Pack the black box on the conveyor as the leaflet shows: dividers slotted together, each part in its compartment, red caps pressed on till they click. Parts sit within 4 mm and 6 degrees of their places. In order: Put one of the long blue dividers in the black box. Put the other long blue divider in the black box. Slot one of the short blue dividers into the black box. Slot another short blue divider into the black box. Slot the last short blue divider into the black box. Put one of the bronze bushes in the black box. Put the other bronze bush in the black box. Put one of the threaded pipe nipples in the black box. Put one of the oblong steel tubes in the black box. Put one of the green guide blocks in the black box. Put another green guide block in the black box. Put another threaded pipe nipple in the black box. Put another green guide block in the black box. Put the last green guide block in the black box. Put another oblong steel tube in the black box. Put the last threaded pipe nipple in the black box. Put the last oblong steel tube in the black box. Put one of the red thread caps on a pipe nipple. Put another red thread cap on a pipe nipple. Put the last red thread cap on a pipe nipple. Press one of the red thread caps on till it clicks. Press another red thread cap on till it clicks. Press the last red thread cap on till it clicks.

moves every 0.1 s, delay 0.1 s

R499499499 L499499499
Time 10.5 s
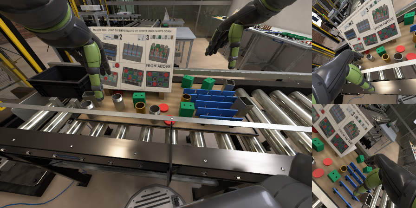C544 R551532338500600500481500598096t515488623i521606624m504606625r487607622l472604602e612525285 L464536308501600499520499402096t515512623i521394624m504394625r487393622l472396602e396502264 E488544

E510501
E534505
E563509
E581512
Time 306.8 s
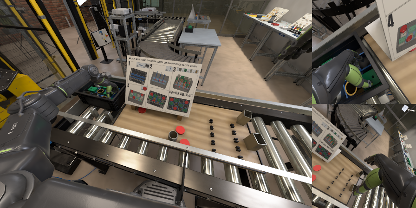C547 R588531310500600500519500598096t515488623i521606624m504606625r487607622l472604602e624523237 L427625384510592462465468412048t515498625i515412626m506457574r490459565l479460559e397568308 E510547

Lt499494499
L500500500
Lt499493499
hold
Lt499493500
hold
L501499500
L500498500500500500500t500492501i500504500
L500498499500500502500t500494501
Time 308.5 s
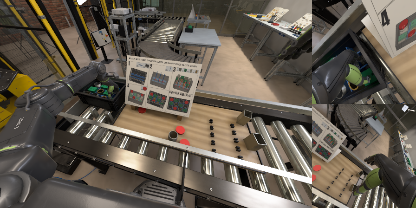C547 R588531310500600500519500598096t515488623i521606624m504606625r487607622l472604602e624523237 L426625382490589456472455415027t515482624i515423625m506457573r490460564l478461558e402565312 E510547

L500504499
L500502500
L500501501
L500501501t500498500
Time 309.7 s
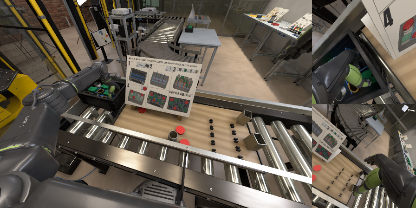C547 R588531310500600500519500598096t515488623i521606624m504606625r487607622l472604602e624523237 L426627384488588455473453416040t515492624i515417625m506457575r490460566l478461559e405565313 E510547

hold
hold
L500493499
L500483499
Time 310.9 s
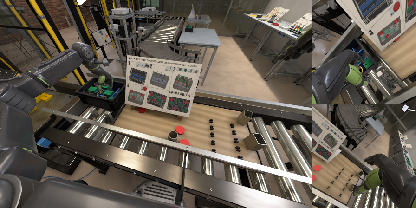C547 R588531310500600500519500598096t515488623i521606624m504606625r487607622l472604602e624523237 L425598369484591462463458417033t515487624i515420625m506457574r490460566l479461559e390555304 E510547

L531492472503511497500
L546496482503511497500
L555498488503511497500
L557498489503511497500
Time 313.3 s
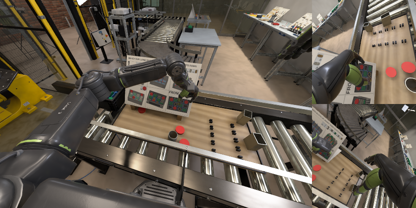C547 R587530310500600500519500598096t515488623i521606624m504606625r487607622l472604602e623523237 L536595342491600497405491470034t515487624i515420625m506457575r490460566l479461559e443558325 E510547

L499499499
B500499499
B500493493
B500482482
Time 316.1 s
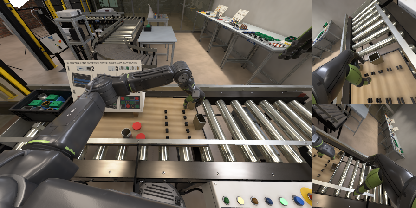C547 R587530310500600500519500598096t515488623i521606624m504606625r487607622l472604602e623523237 L546602340495600498403495478034t515487624i515420625m506457575r490460566l479461559e449562324 E510547

L532524492501509496500
L529521492502507496500
L521515493502505497500
L512508495501503498500
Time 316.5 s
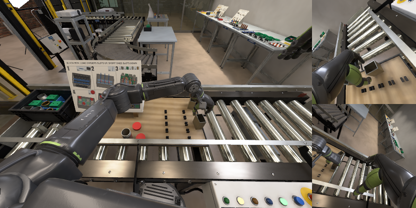C547 R587530310500600500519500598096t515488623i521606624m504606625r487607622l472604602e623523237 L560613336500600500401500490034t515487624i515420625m506457575r490460566l479461559e461569321 E510547

L504502498
L500500499500501499500
hold
R499499499
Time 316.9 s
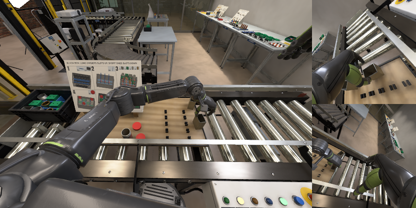C547 R587530310500600500519500598096t515488623i521606624m504606625r487607622l472604602e623523237 L562614336501600500400501492034t515487624i515420625m506457575r490460566l479461559e464571320 E510547

hold
hold
L498498499
L497498499
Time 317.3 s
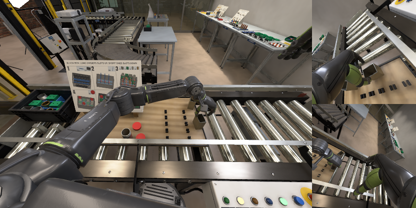C547 R587530310500600500519500598096t515488623i521606624m504606625r487607622l472604602e623523237 L562614336502600500400502492034t515487624i515420625m506457575r490460566l479461559e464571320 E510547

hold
hold
hold
L499503500499500500500
L499508500
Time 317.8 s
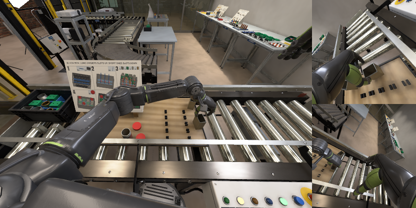C547 R587530310500600500519500598096t515488623i521606624m504606625r487607622l472604602e623523237 L562614336502600500400502492034t515487624i515420625m506457575r490460566l479461559e463571320 E510547

L499513500499500500500e503505498
L499515500e503505498
L498511500
L498506499500500500500
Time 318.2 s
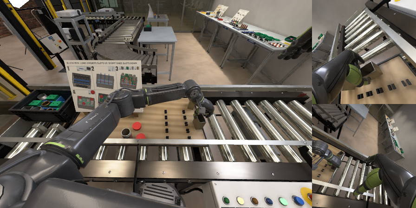C547 R587530310500600500519500598096t515488623i521606624m504606625r487607622l472604602e623523237 L562620336501600498400501492034t515487624i515420625m506457575r490460566l479461559e464573319 E510547

hold
L499500499
Lt500495500i500505500
hold
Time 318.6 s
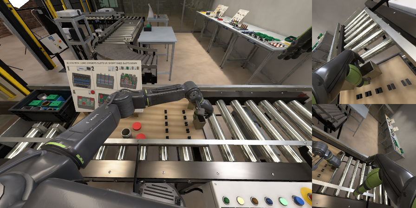C547 R587530310500600500519500598096t515488623i521606624m504606625r487607622l472604602e623523237 L562621336501600498400501492034t515487624i515420625m506457575r490460566l479461559e464574319 E510547

Lt500495500
Lt500496500i500504500
Lt500496500i500504500
Li500504500
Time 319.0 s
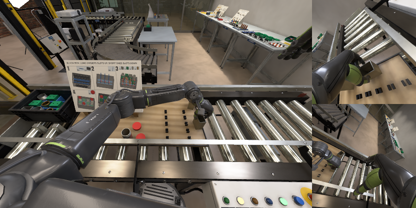C547 R587530310500600500519500598096t515488623i521606624m504606625r487607622l472604602e623523237 L562621336501600498400501492025t515481624i515425625m506457575r490460566l479461559e464574319 E510547

Lt500496500i500499500
hold
Lt499500500i501501500
Lt500491498i501511498m500500498r500500499l500500499
Lt501483496i502520496m500500497r500500497l500500497
Lt502476493i503525493m500500497
Lm500500497r500500497
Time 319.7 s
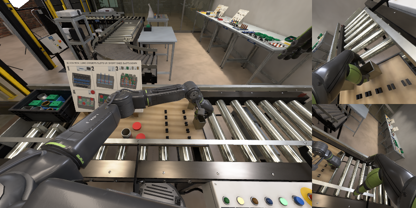C547 R587530310500600500519500598096t515488623i521606624m504606625r487607622l472604602e623523237 L562621336501600498400501492021t515477624i515427625m506457573r490460565l479460558e464574319 E510547

Lt502476493m500500497r500500497l501499498
Lm500500497l501499498
Lm500500497r500500497l501499498
Lm500500497r500499497l500500498
L499498499
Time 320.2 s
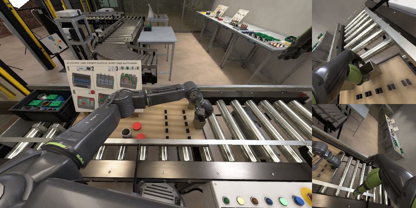C547 R587530310500600500519500598096t515488623i521606624m504606625r487607622l472604602e623523237 L562621336501600498400501492020t515477624i515428625m506457569r490460561l479460555e464574319 E510547

L499496499m500500497r500499497l500500498
L499493499
L499482499
L499469499m500499498r500499499l500499499
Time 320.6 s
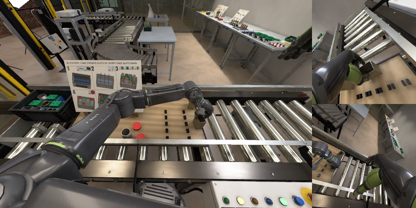C547 R587530310500600500519500598096t515488623i521606624m504606625r487607622l472604602e623523237 L562621336501600498400501492020t515477624i515428625m506456565r490459558l478459552e464574319 E510547

L498455499
L494449499499499500500
L484455500499497501500m500499499r500499499e489476506
L471467501499495502500e477481507
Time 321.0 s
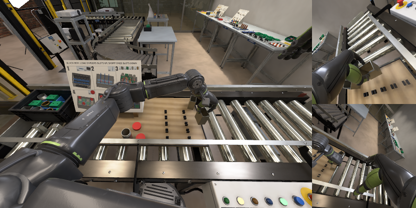C547 R587530310500600500519500598096t515488623i521606624m504606625r487607622l472604602e623523237 L561605336501600498400501492020t515477624i515428625m506456563r490458557l478458552e463566321 E510547

L457480502499493503500e464489507
L447488503498491503500e457493506
L443493503497490503500e454495503
L442494502497490504500
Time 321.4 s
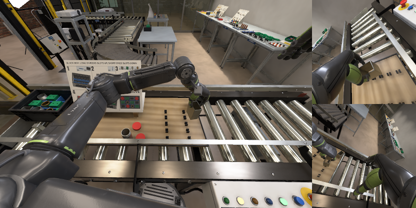C547 R587530310500600500519500598096t515488623i521606624m504606625r487607622l472604602e623523237 L545595337498600497402497482021t515477624i515428625m506455563r490458556l478458551e448560324 E510547

L443494502498490504500
L444494502498490504500
L443494503498490504500
L443494503498490504500
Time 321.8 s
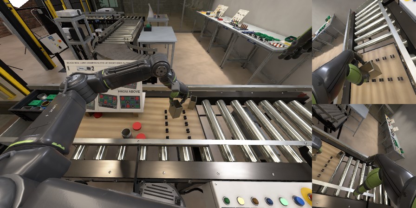C547 R587530310500600500519500598096t515488623i521606624m504606625r487607622l472604602e624523237 L521594339493600494406492467021t515477624i515428625m506455563r490458556l478458551e428559323 E510547

L442494503497490504500
L442494503497490504500e457492482
L443494503498490504500
L443494503498490504500
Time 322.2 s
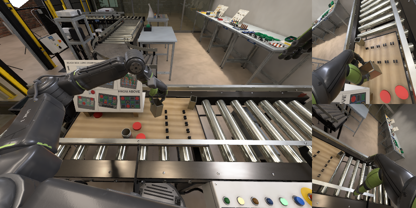C547 R588530310500600500519500598096t515488623i521606624m504606625r487607622l472604602e624523237 L499592340490599490411486456021t515477624i515428625m506455563r490458556l478458551e409557317 E510547

L443494503498490504500
L443494504498490504500
L443494503498490504500
L443495503497490504500
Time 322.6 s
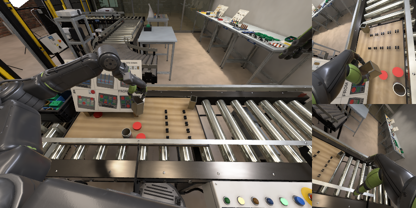C547 R588530310500600500519500598096t515488623i521606624m504606625r487607622l472604602e624523237 L472590343486598485421480442021t515477624i515428625m506455563r490458556l478458551e393555306 E510547

L442495503497490503500t503477493r499499500
L447494503497491503500e477493474
L467496501498495502500e489495485
L489497500
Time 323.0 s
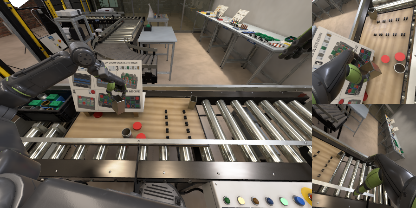C547 R588530310500600500519500598096t515488623i521606624m504606625r487607622l472604602e624523237 L448588344484596479431474432021t516477624i515428625m506455563r490457556l478458551e381554294 E510547

hold
hold
hold
hold
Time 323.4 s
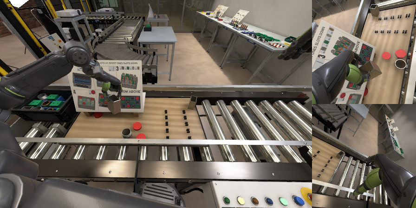C547 R588531310500600500519500598096t515488623i521606624m504606625r487607622l472604602e624523237 L446588345484596478432473431020t516477624i515428625m506455563r489457556l478458551e380554293 E510547

hold
L501498499
L501498499
hold
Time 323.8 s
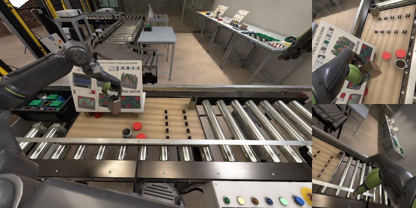C547 R588530310500600500519500598096t515488623i521606624m504606625r487607622l472604602e624523237 L446588345483596479432473431020t516477624i515428625m506455563r489457556l478458551e380554293 E510547

hold
L476496500499495501500
L452494502497491502500
L441494503496490502500
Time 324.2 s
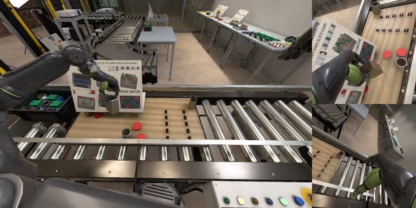C547 R588531310500600500519500598096t515488623i521606624m504606625r487607622l472604602e624523237 L439588345483596477436471429020t517477624i515428625m506455563r489457556l478458551e379554291 E510547

L442495503496490502500
L442494503497490502500
L443494503497490503500
L444494503496490503500
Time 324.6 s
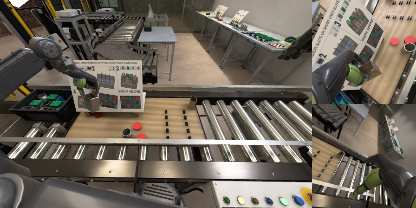C547 R588530310500600500519500598096t515488623i521606624m504606625r487607622l472604602e625523237 L415586347485594469448466422020t516477624i515428625m506455563r489457556l478458551e374553282 E510547

L444494503496490503500
L443494502497490503500
L443494502497490503500
L443493502496490502500
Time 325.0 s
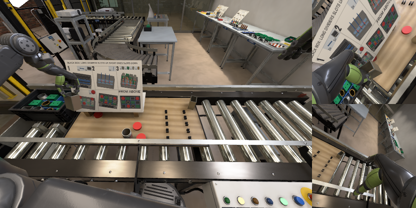C547 R588530310500600500519500598096t515488623i521606624m504606625r487607622l472604602e625523237 L390585349487592462461460417020t516477624i515428625m506455563r489457556l478458551e372553278 E510547

Re500500500 L444493503496490503500e504494509
L445493504497490503500
L445493504498491503500
L451495505499491503500
